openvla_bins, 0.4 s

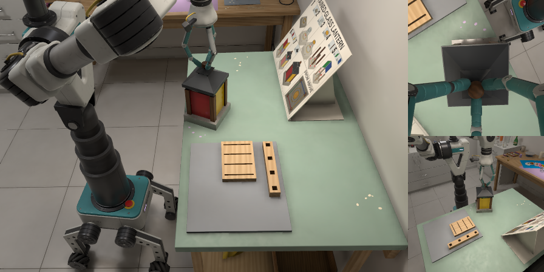R 3 -227 1098, 5 69 72, -50 -61 62, 17, tips 0 -15 199, 12 8 197, -13 8 197. Base. Camera 1705, -4 -69 -72

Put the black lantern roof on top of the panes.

129 130 129 128 127 127 3 128 128 128 128 128 128 128 128 128 128 128 128
